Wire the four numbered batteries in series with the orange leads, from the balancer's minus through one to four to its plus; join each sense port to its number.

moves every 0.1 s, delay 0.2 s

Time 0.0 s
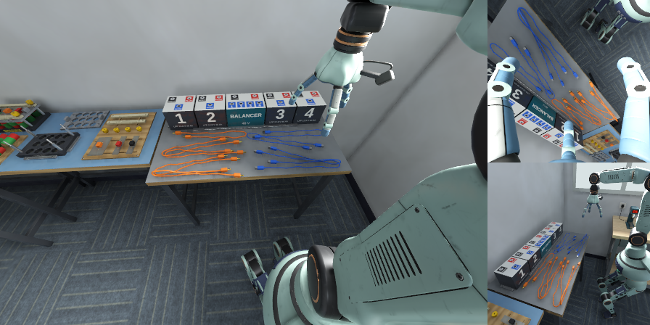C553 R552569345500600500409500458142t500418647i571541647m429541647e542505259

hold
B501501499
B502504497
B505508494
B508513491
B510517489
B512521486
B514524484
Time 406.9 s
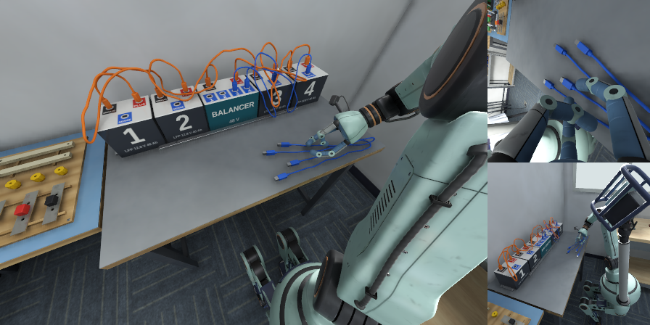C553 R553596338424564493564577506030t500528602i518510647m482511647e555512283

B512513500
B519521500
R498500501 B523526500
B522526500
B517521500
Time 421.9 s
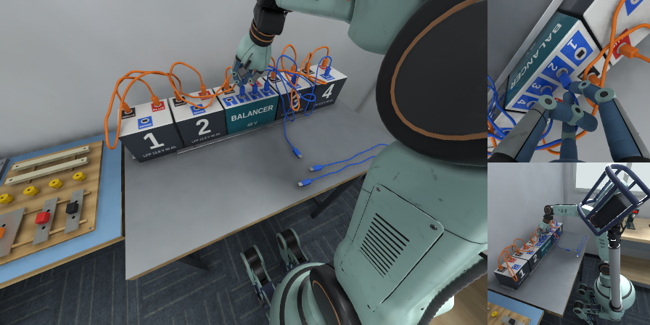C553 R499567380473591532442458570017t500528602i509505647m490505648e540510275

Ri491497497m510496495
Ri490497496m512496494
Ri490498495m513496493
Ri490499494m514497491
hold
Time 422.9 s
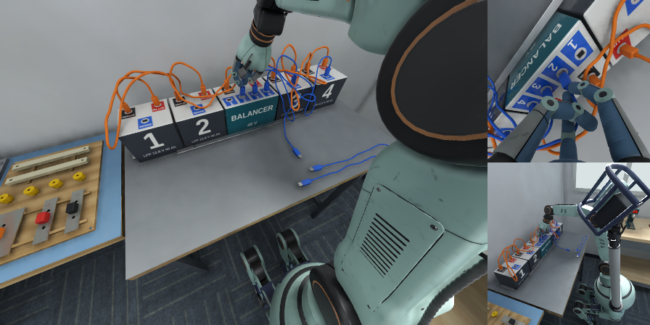C553 R499568380473591533442457570014t500528602i508503646m492504646e540510275

R499520501i498500502m505500501
R499520501i494496500m509495499
R499518502i491493498m511492497
Ri489488495m514488493
hold
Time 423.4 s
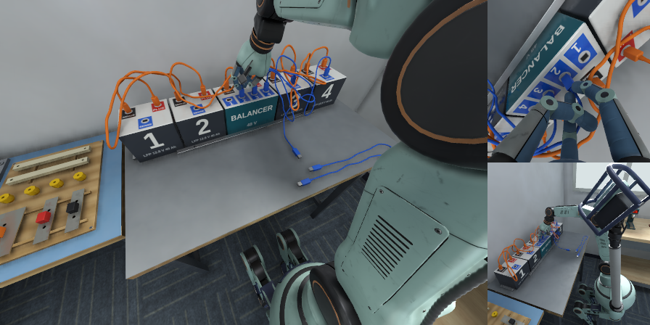C553 R499571380472590534443456569020t500528602i510509649m490508649e540510275

R499518503
R499517503
R499512503
R499507503
R500502502
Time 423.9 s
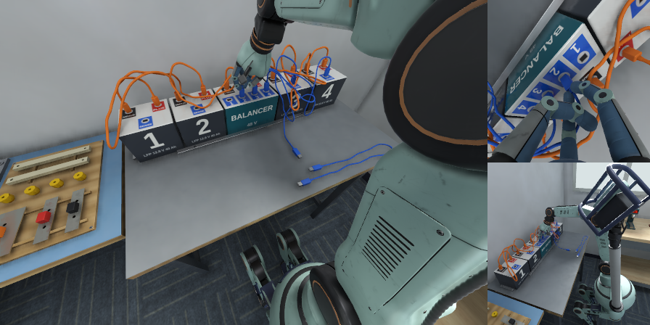C553 R499570380471589535443455569018t500528602i509506649m490506650e540509275

R500497501
Ri496501497m514493492
R501498500i495505496m514492492
Ri495511496m514491491
Ri490512494m514489490
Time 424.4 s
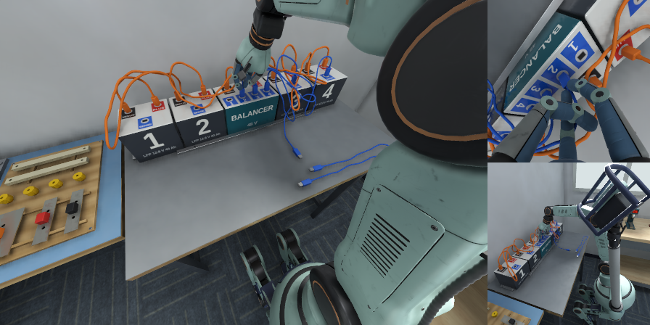C553 R499569380473591533442458570016t500528602i510501649m491502649e540510275

Ri486509493
Ri492500497
Ri499494501
Ri502493502m501499500
hold
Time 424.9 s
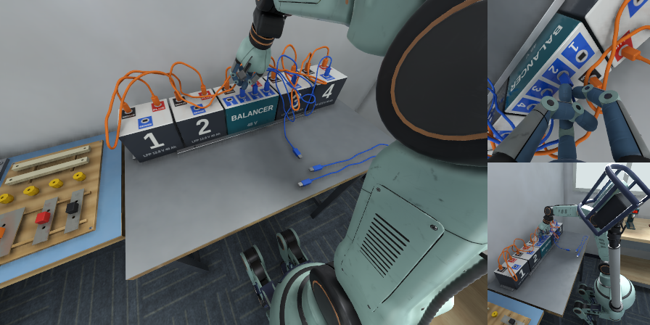C553 R499569379473591532442458570018t500528602i504512644m505491640e540510275

Ri512502500m488513507
Ri511503500m490512503
Rm489511502
Rm489510501
Rm484511504
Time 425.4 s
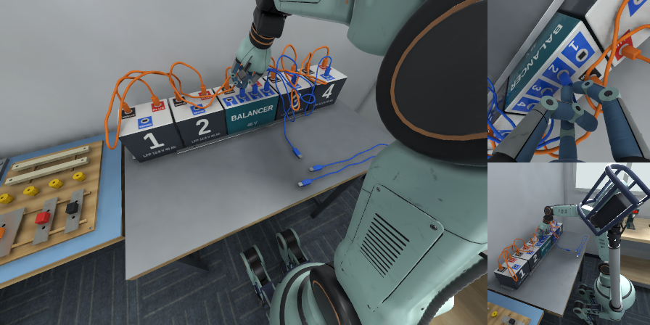C553 R499569380473591532442458570015t500528602i514509646m500498642e540510275

Ri501500500m484511505
Rm488508505
hold
hold
Rm499501501
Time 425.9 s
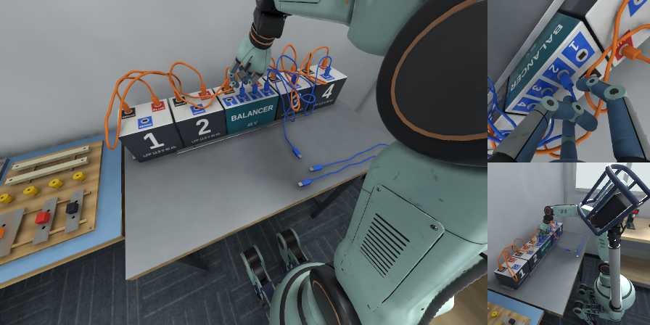C553 R499569380473591532442458570028t500528602i518511647m485508645e540510275

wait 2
R503498489
R507495476
R513494465
R519495460499500499500
R523498464493501495500
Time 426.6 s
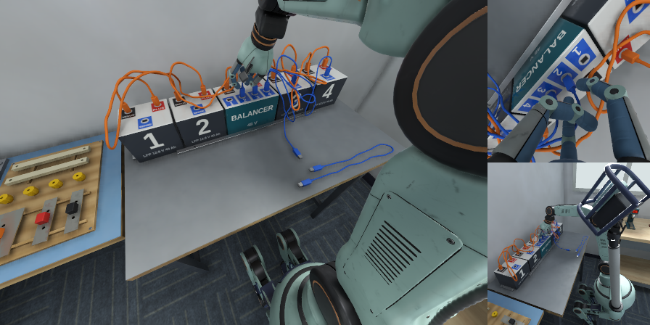C553 R500568375473591533442458570031t500528602i518511647m482510647e542508270

R525503471487501491500
R527508479483502488500
R528510483481502486500
R528513486480502485500
R528516489480502486500
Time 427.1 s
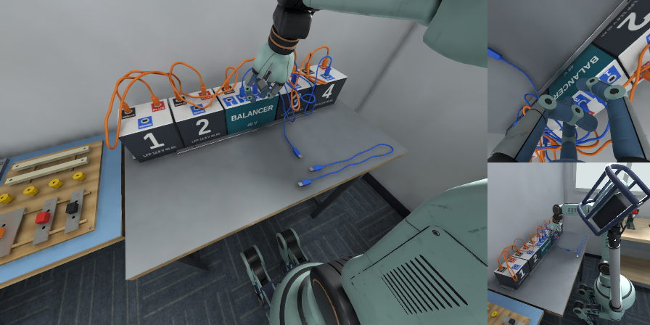C553 R513568357484597519440475576031t500528602i518511647m482510647e544506260

R529519491480502486500
R528521494480502485500
R527524497480502485500
R525526500480502486500
R521530502481502486500
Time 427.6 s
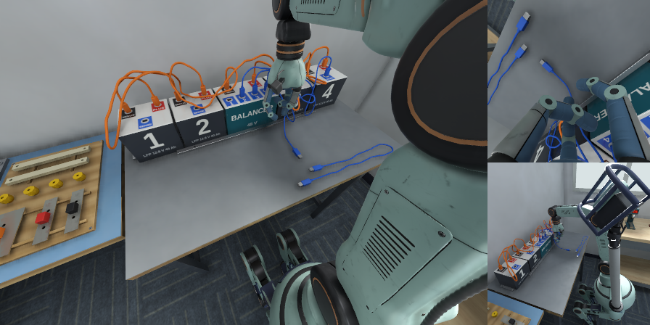C553 R530577350510598483442519579031t500528602i518511647m482510647e541510275

R515531505483502486500
R509528506486501489500
R503522507491501494500
R501512504496500497500
R500504501
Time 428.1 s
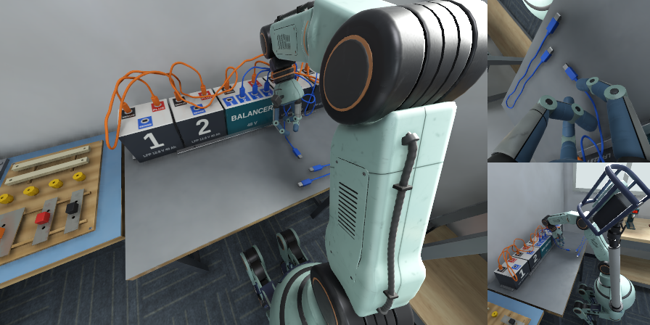C553 R540592350531582453454557568031t500528602i518511647m482510647e537521297

hold
hold
R504505494500502500500
R509511487501505500500
R513517482501506500500
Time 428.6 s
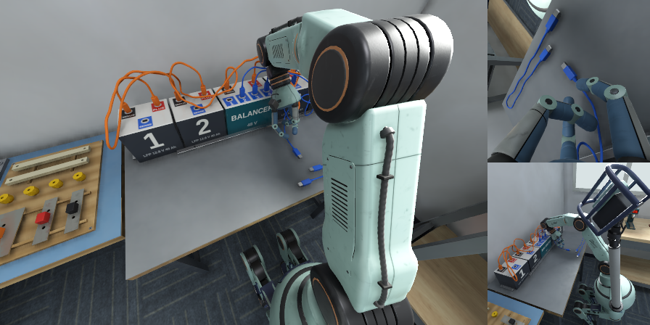C553 R540595352534580450456560566031t500528602i518511647m482510647e536523300

R514521481500506500500
R510522485500504500500
R505518492
R501509497
R500503499
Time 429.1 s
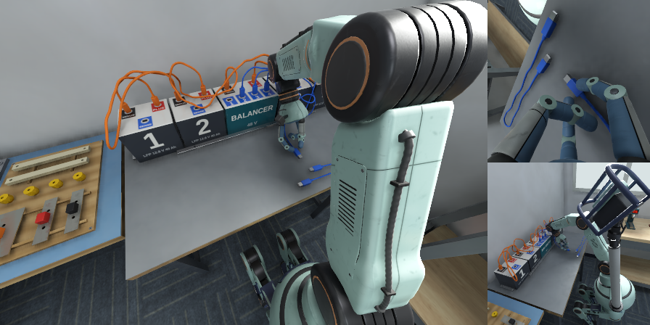C553 R546604343529580447462560570031t500528602i518511647m482510647e539520297

hold
Rm499501500
Ri501501501m499502500
R500500500i501502502m499503500
R500499500
Ri502503502m500503501
Rm500501501
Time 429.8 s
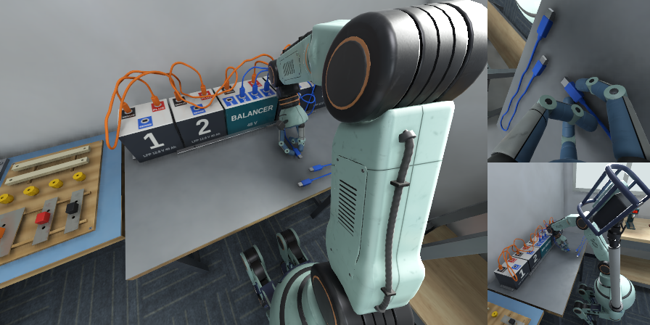C553 R546607342529580447462560570031t500528602i518510646m482510646e539520297

Ri503502501m500499501
Ri503502500m500497500
Ri494496500m508493500
Ri485491497m514491498
Rm514492497
Rm515493494
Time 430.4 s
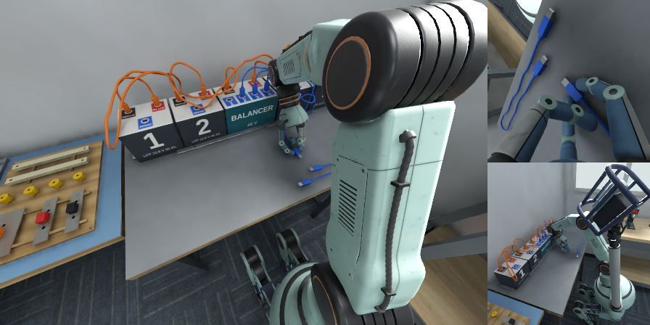C553 R546606342529580447462560570027t500528602i516510647m485508647e539520296

Rm520494491
Ri488498496m519496492
Ri486498495m517498493
Rm514500494
Ri483497493m512501495
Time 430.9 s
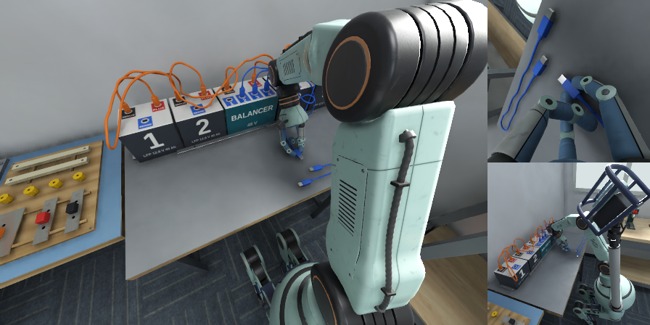C553 R546606342529580447462560570021t500528602i517504650m491501647e539520296

hold
hold
R492494493
R483487486501500501500
R475480483508499505500
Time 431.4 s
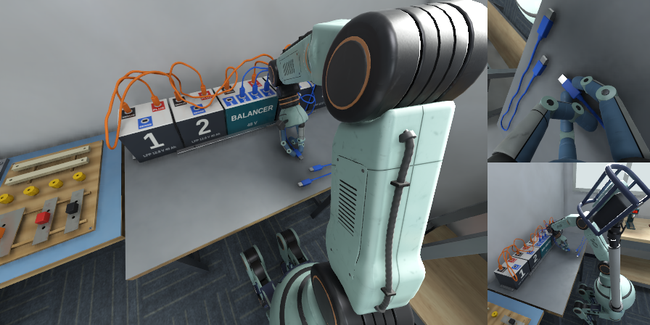C553 R546606342529580447462560570021t500528602i517505650m490501647e539520296

R470477484514498509500
R467475488518498511500
R466475492520498512500
R465476494520498513500
R465477496520497513500
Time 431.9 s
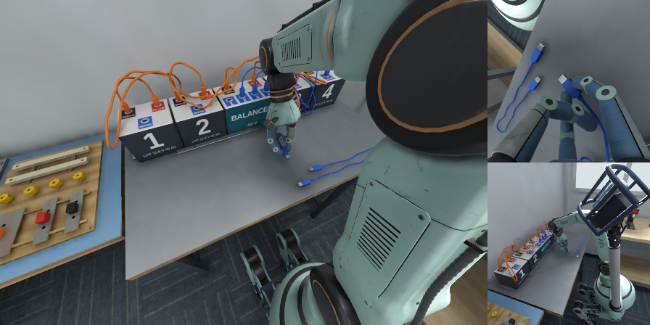C553 R530595335519593468453538580021t500528602i517505650m490501647e540511278

R464477499520497512500
R464478501520497512500
R464480503520497513500
R465480504520498513500
R465481505520498513500
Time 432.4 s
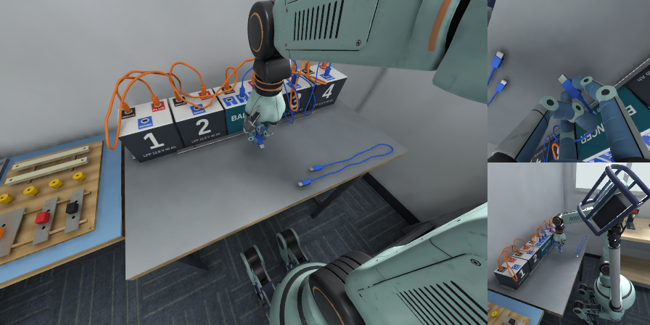C553 R510583335497600506445494583021t500528602i516505650m490501647e547505255

R465483506520497512500
R471487506516497510500
R479491505512498508500
R489496503507499504500
hold
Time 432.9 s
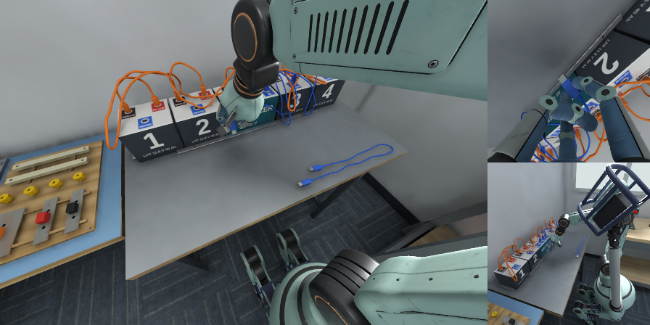C553 R493574338477591535446458573021t500528602i516505650m490501647e557504245

R499500501500500501500
hold
hold
R491497503506499502500
R480493508512498504500
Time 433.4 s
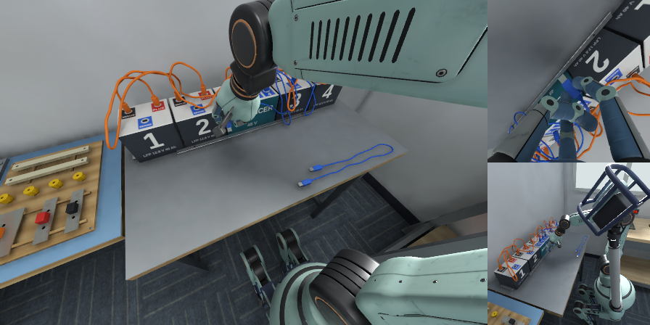C553 R490573339473588540448452570021t500528602i516505650m490501647e558504245

R470491512517497507500
R465492515520497508500
R467495515519497508500
R472498513517497507500
R474500513515497506500
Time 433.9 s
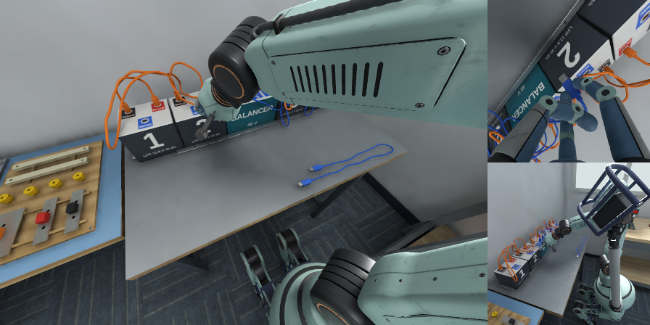C553 R476569345463571560452430552021t500528602i516506650m490501647e560505248

R477502512509497505500
R480504513504498503500
R488503510502500501500
hold
hold
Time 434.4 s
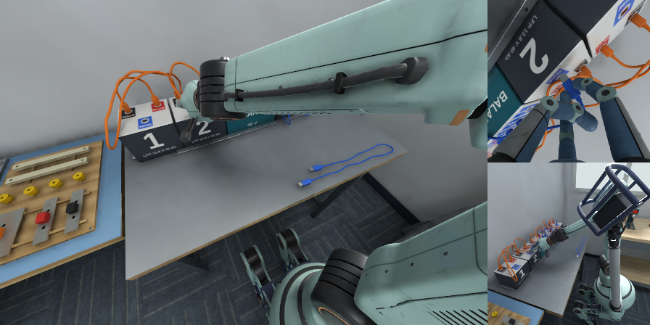C553 R464569352455556570456418537021t500528602i516506650m490500647e555505255

hold
hold
hold
R500503507499497494500
R500505514499495490500
R500504516499496493500
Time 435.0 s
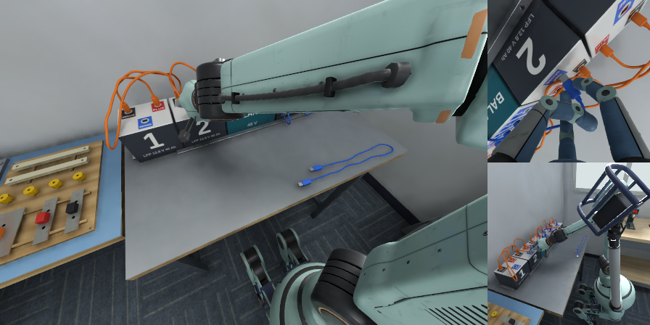C553 R463569353456556570455418537021t500528602i516506650m490500647e554505256

R501501514
R501499514500500499500
R501500515
R501500515
R502501513
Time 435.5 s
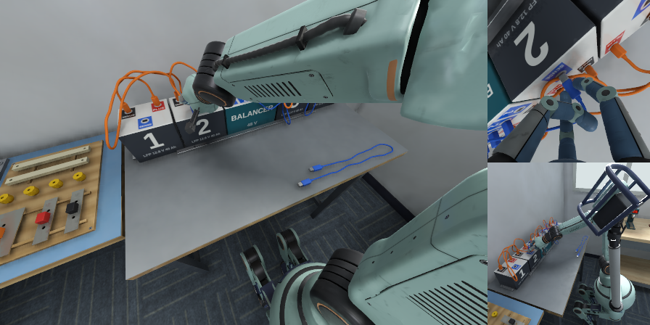C553 R463571361458561567447423536021t500528602i516507650m490500647e549505260

R501501509
R500500502
R500499493
R500499487
R499499490
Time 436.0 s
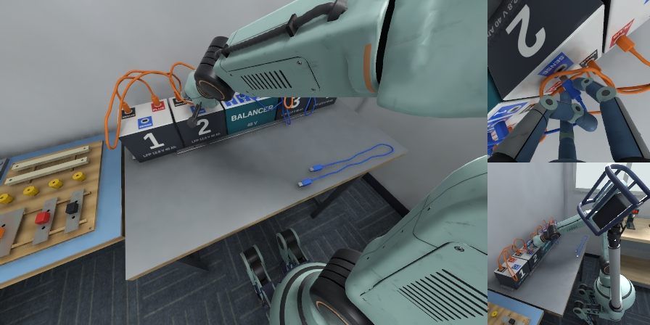C553 R464571365458561567446423536021t500528602i516507650m490500647e546506262

hold
hold
hold
R500500500498501500500
R500501499497502500500
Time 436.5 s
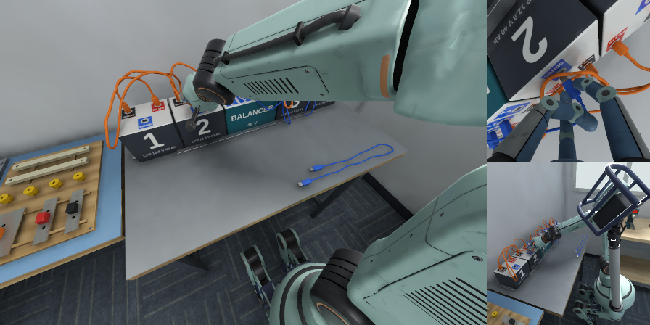C553 R463571362458561568447423536021t500528602i516507650m490500647e548505260

R499504499498501500500
R499506500
R500506500
R501505500
hold
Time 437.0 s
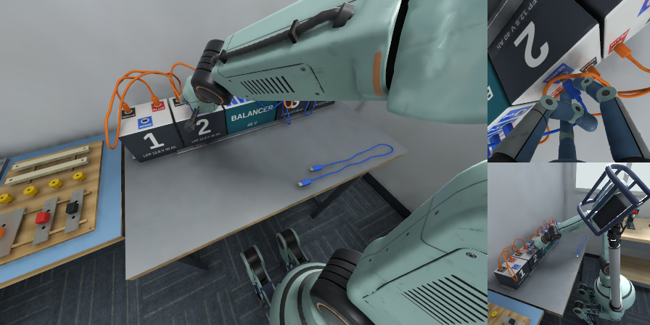C553 R463573362459563566447424539021t500528602i516507650m490500647e547506261

hold
hold
R499505500
R499508500
R499510500
R500510500
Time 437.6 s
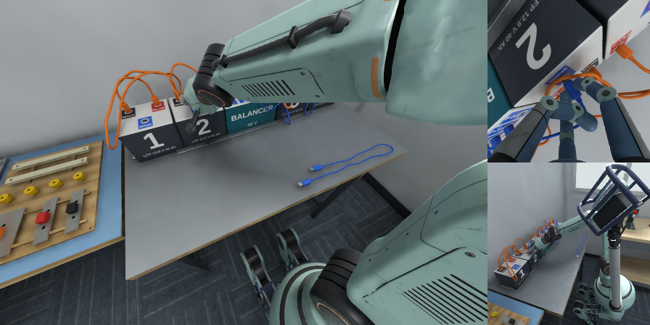C553 R463574362459562567447424538021t500528602i515508650m489501647e547506262

hold
R499504501
hold
hold
R499503501497505503500
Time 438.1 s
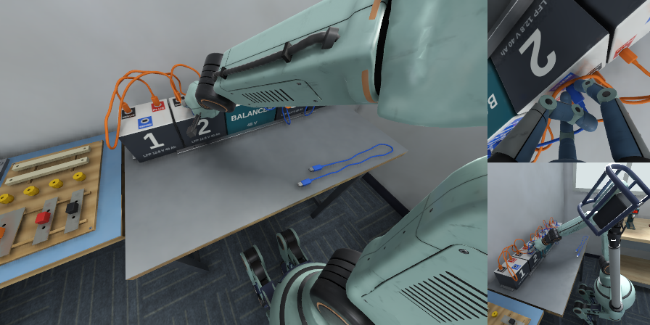C553 R463576362459562567447424538022t500528602i514510650m488501647e546506262

R498503500495510506500
R498503500495511506500
R497503501495511506500
R497504501494512507500
R497504500494511506500
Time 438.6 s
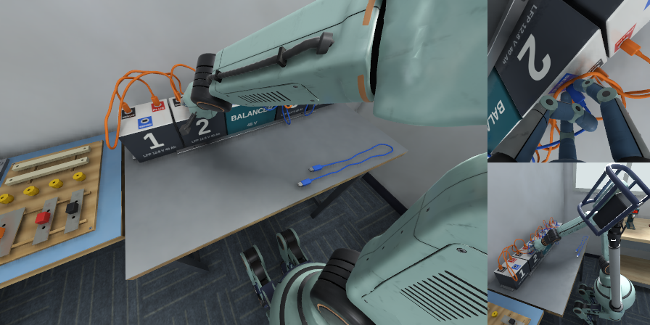C553 R463576362463563568459423549022t500528602i514508649m488502648e546506263

R498504500497507503500
R498504501499503501500
hold
R498503501499500500500
hold
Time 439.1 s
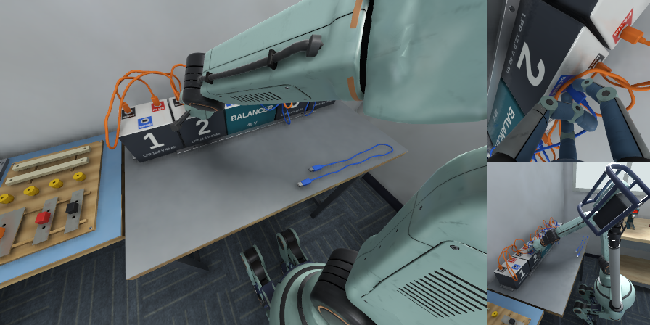C553 R463576362467564569472423558022t500528602i514507649m488504648e545506264

hold
Ri504502500m495503500
Ri507504500m487507500
Ri510505500m489507498
R500501501i507504501m488507499
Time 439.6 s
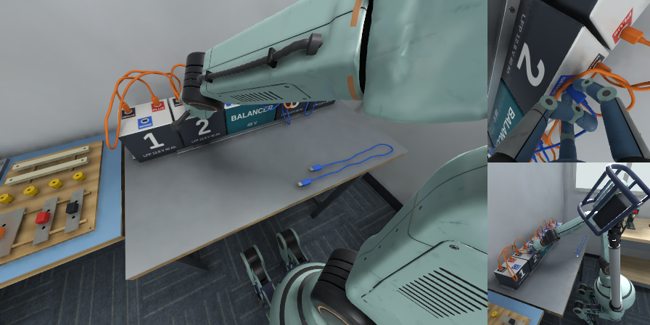C553 R463577362467564569472424558024t500528602i515508649m486505648e545506264

Ri503502500m498503500
R500500500i499500498m503501500
hold
hold
Rm502500500
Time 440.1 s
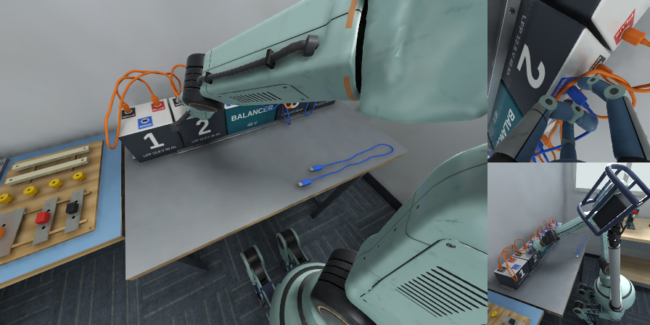C553 R462577362467565569472424558035t500528602i520511648m477512647e545506264

hold
Rm501500500
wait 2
R500497502497501499500
R500493503494501497500
R499491503491500495500
R499490502488500494500
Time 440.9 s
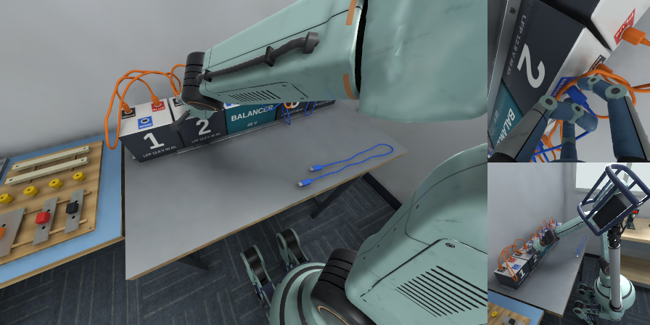C553 R462577362468566568472425560034t500528602i520511647m480511647e544506265

R498489503487501494500
R498488503487501495500
R498488503487500495500
R499489503488500494500
R499491503491501495500
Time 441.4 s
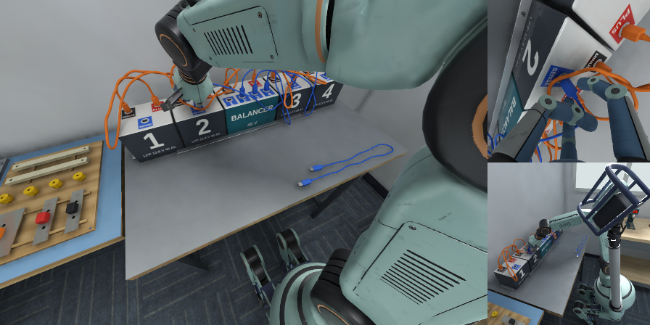C553 R462572363475580554466440573034t500528602i520511647m480511647e539508269

R499493502493501497500
R500496501496500498500
hold
hold
hold
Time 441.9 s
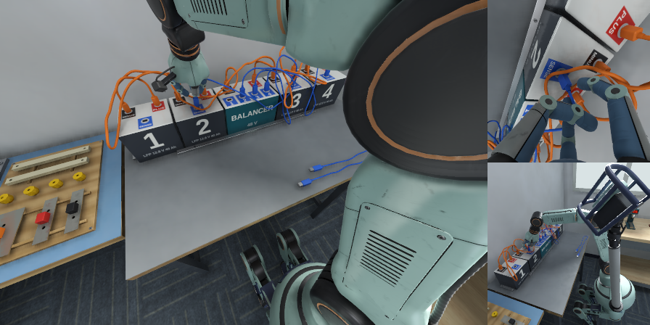C553 R462568363482591538462458583032t500528602i520511647m481510647e533511276

Ri492496500m509496500
Ri487493500m512494500
hold
hold
hold
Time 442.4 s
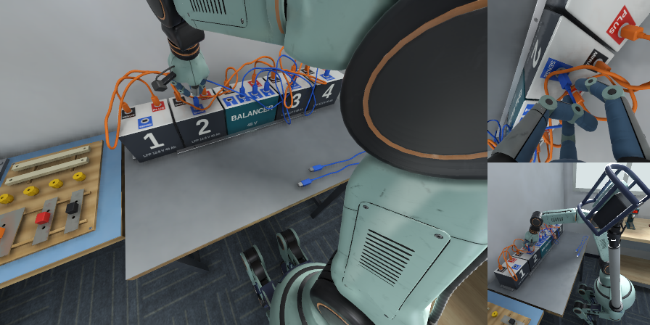C553 R462567363483591538462458583024t500528602i515508647m486507647e533511276

hold
Ri496498498
Ri494497497
Ri492497496
Ri491496495
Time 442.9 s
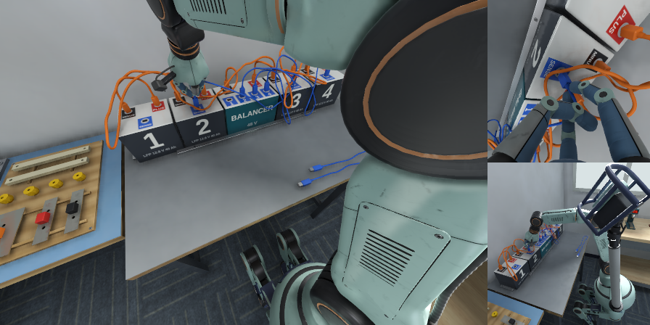C553 R462567363483591538462458582016t500528602i509505648m491504647e533511276

Rm503500499
Ri491496494m506501498
R500502500i491496494m508501498
R500505500i490497494m510502497
R500509500m512502497
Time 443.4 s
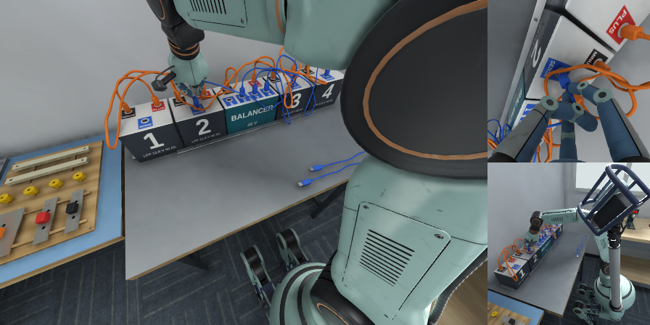C553 R462567363483591538462458582015t500528602i507504647m491503647e533511276

R500513500i489496494m512502497
R499516501i487495494m513501497
R499517501i485493493m513499496
R499519501
R500518502i497496499m500495498
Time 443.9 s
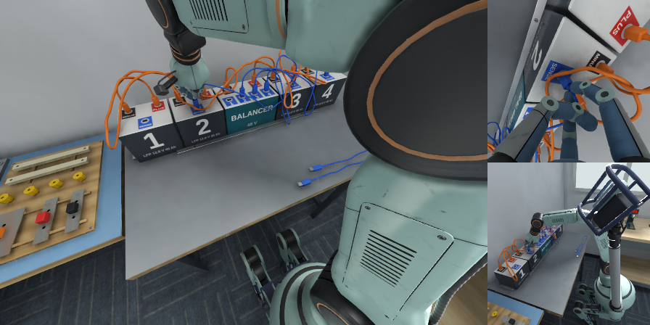C553 R462570363482590539463457582017t500528602i510506647m493506647e533511276

Ri496492498m499488495
Ri495488497m498482493
Ri494484497m499477491
Ri493482497m502475491
R502511501i493481497m505474491
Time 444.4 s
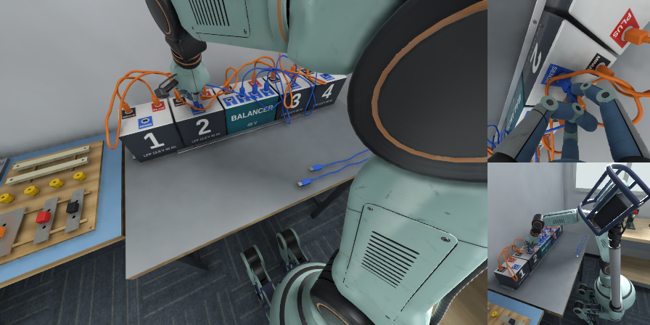C553 R461571363481590540463456581018t500528602i508507646m492509647e534511276

R502506502
R502501502i500497498m503518507
R502498501i503499497
R502498500i507504498m499519507
Ri503503497m498515504
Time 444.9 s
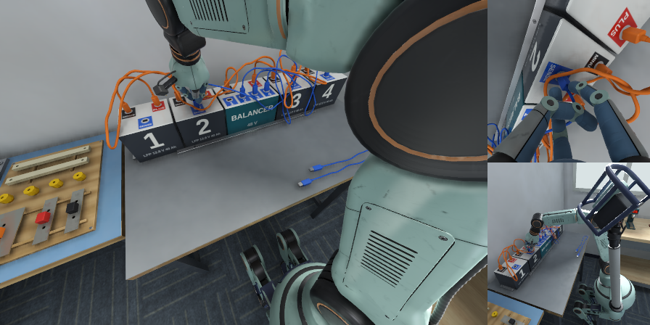C553 R461569363482590539463457582019t500528602i508503649m494485640e533511276

Ri498502496m497520504
R500500500i495499499m497520503
R500500500i495498501m498514502
R499496500m500497500
R498489500502500502500i497498501m501491499
